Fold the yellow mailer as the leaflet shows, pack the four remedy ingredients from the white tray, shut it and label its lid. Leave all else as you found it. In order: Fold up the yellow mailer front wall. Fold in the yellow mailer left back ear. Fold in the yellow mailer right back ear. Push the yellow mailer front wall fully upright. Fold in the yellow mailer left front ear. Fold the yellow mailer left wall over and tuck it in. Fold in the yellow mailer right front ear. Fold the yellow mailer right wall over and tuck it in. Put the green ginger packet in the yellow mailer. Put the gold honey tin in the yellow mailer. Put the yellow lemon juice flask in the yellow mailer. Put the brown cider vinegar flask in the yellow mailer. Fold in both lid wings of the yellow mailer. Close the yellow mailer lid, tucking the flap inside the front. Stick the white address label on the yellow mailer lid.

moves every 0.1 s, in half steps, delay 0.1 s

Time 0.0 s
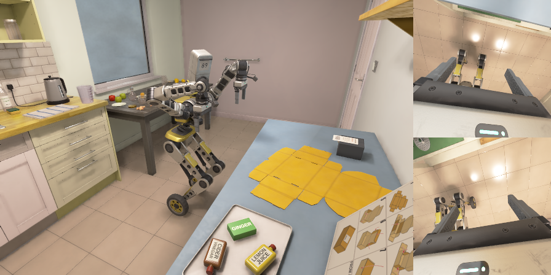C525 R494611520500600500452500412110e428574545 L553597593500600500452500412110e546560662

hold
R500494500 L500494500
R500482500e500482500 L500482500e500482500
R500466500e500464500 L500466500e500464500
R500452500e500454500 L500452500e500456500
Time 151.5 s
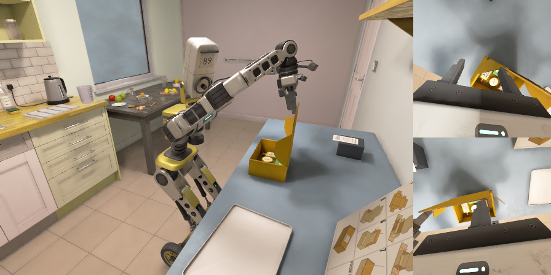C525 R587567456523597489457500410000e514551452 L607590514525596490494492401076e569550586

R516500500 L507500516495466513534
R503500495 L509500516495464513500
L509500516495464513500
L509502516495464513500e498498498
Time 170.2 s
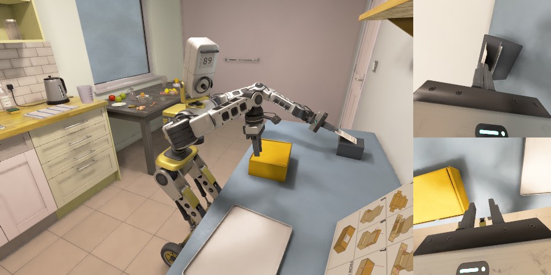C525 R549608440516598492457500410030e479572411 L671616517579534449471594518000e581578597

L427454479e487486532
L409484469500498502500e490496526
L400496463500496502500e495498513
L398498461e498494502
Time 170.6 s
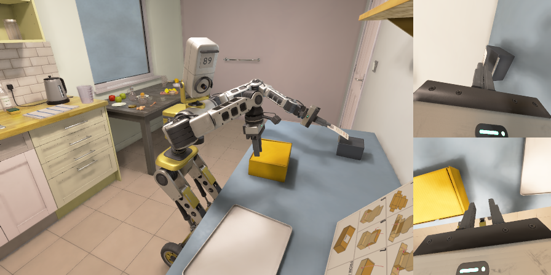C525 R549608440516598492457500410030e479572411 L653610511580535451470594518000e579576602

L399496459500496500500
L399496457500496500500
L399498459500494500500
L399502459502494500500
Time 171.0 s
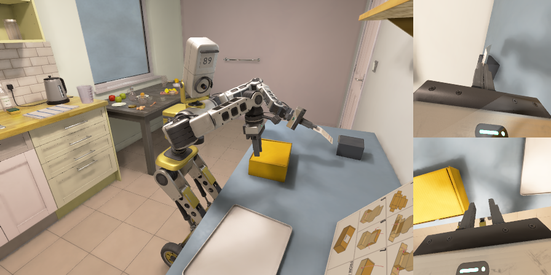C525 R549608440516598492457500410030e479572411 L631609503582535454470594517000e579573598

L399504459502496500500e504478444
L398504461500496500500e502476435
L398504463498496500500e502480429
L398506463500496500500e500484420
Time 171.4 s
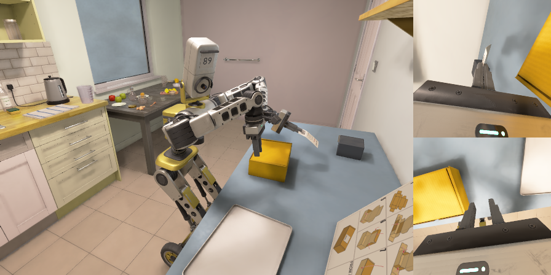C525 R549608440516598492457500410030e479572411 L609610495583534456469594516000e580569585

L398510463e495486413
L398510463500498500500e488484407
L397508465e477478401
L397508465500498500500e470484397
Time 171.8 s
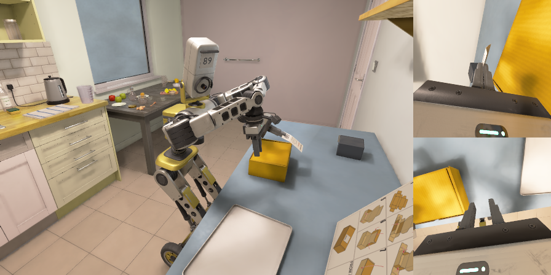C525 R549608440516598492457500410030e479572411 L586612487584534458469594515000e577565566

L397508465500498500500e466496396
L405510466500498500500e456494402
L439506478e467490439
hold
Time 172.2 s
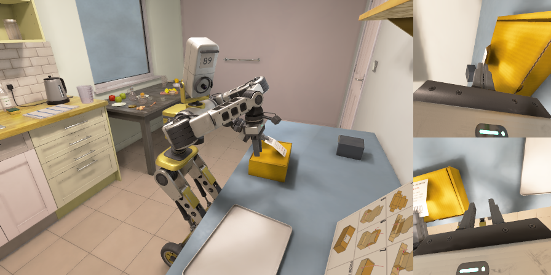C525 R548608440516598492457500410030e479572411 L567613481585534459469594515000e569563547

hold
hold
L500500500
hold
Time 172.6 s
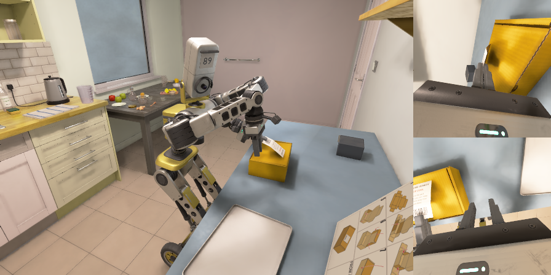C525 R549608440516598492457500410030e479572411 L567613481585534459469594515000e569563547

L496514501e492496490
L489542504500498500500e476492468
L487556505e466490458
L491552504500498500500e473498463
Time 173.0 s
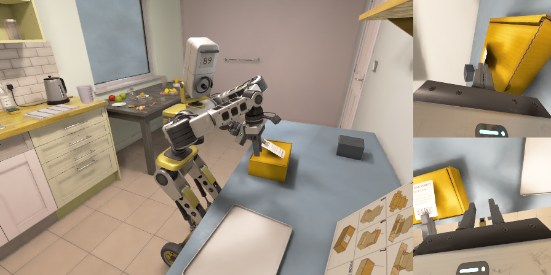C525 R549608440516598492457500410030e479572411 L566620482585534460469594515000e565562542

L495536503
L498518502
L498502502500500500513
L498492502
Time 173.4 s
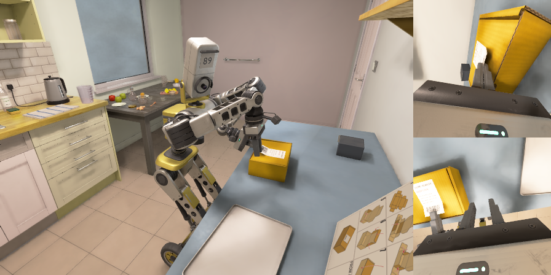C525 R549608440516598492457500410030e479572411 L565625482585534460469594514009e564563539

L498492502
hold
L491494504
L473488512e485486495
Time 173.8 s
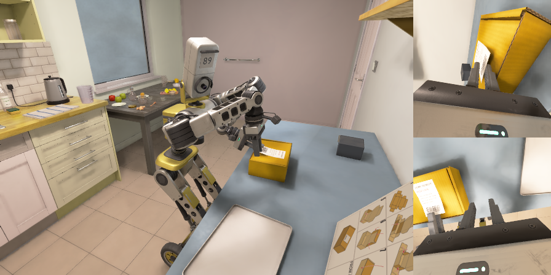C525 R549608440516598492457500410030e479572411 L564624482585534460469594514013e564562539

L470488514e477480491
L484492509
L496498501
L500502500
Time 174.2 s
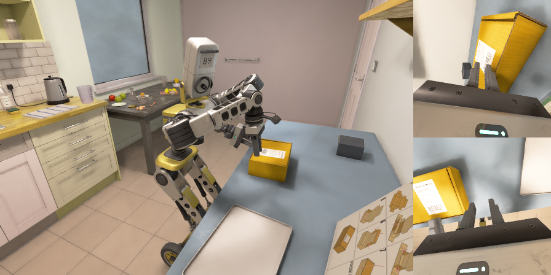C525 R549608440516598492457500410030e479572411 L560622484585534460469594514013e561559538

hold
L500494500505500507500
L502482498510500519500
L513476495512500527487
L532484487512500529500
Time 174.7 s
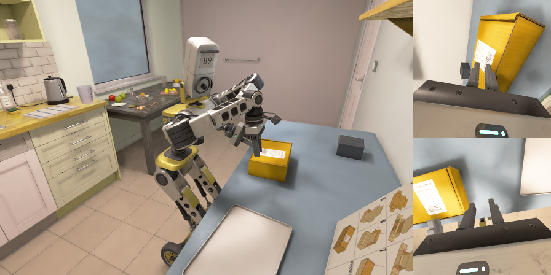C525 R549608440516598492457500410030e478572411 L560620484582543462461590519013e564557545

L548496478514500530500
L558502472513500532500
L561502473513500532500
L561502473514500530500
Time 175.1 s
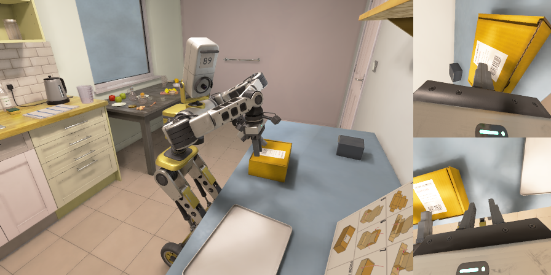C525 R549608440516598492457500410030e478572411 L571619479569564468442577527000e572561554

L560514472513502525500
L558534472510502521500e515530497
L545546481505500513500
L521544490
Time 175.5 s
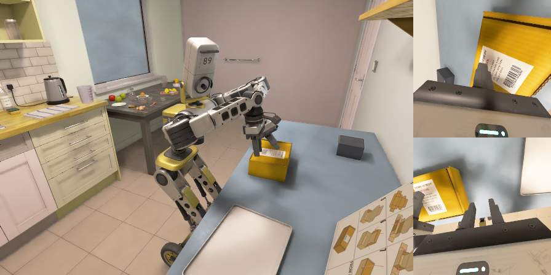C525 R549608440516598492457500410030e478572411 L583624473557578474429562533000e575567555

L502532498
L498520500
L496508501
L493488503
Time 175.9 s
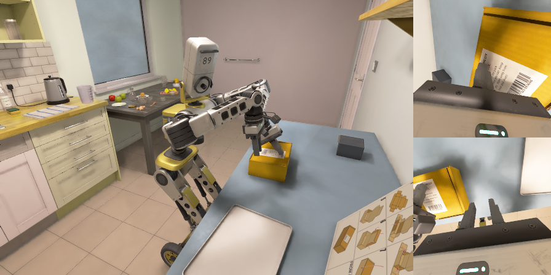C525 R548608440516598492457500410030e479572411 L585627473557578473429563532000e576568554

L475480511
L450484522
L448506523
L473530512e497500493
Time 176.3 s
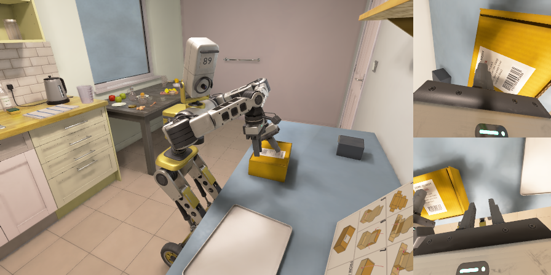C525 R549608440516598492457500410030e478572411 L578624476556579474429562533000e575566555

L493532505
L500518500
L498506502
L493486503
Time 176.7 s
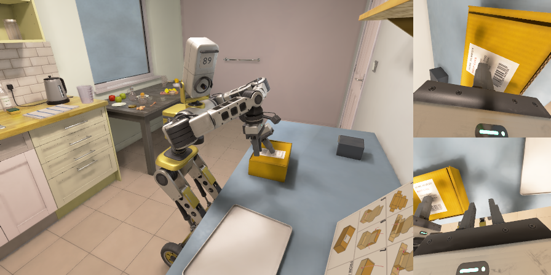C525 R548608440516598492457500410030e479572411 L576627477557578473429563532000e574566555

L477478511
L452484524
L450508524
L473530512
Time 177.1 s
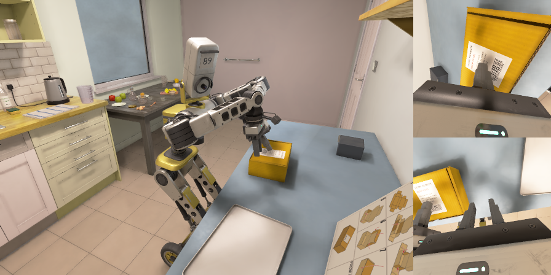C525 R549608440516598492457500410030e478572411 L569624480556579474429562533000e573564555

L493534503
L500520500
hold
hold
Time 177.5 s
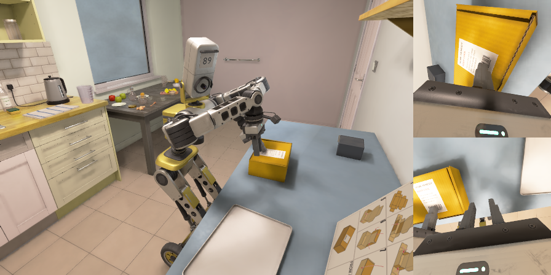C525 R548608440516598492457500410030e479572411 L567627481557578473429563532000e574565554

R500502498500500502540 L498474508
R500500498500500500540 L495432521503500503540e490462535
R500498500500500500540 L490408545500500500540e489450557
R500498502500500500540 L481414565500500500540e492456570
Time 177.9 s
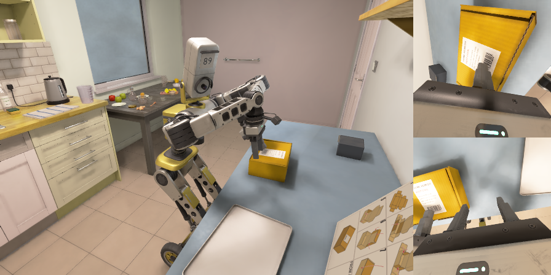C525 R549608440516598492457500410070e478572411 L567618484556578474429562533023e572559561

L479422575500500500540e491462576
L482430572500500500540
L488456546500500500533
L496484518
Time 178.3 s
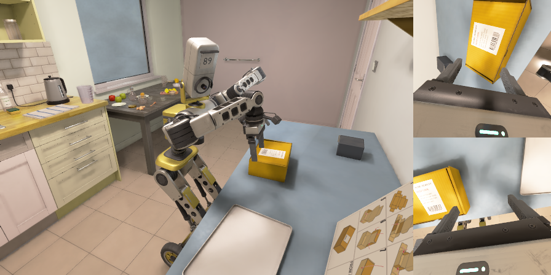C525 R549608440516598492457500410110e479572411 L563602499556578473429562533103e571553575

hold
hold
hold
hold
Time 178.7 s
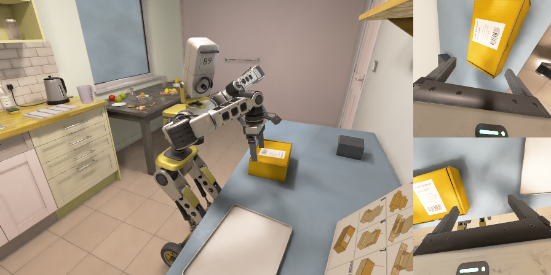C525 R549608440516598492457500410110e479572411 L562602500556578473429562533110e571553575

hold
R498500500
hold
hold
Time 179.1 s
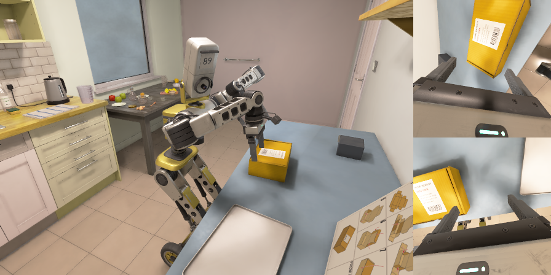C525 R548608440516598492457500410110e479572411 L562602500556578474429562533110e571553575

hold
hold
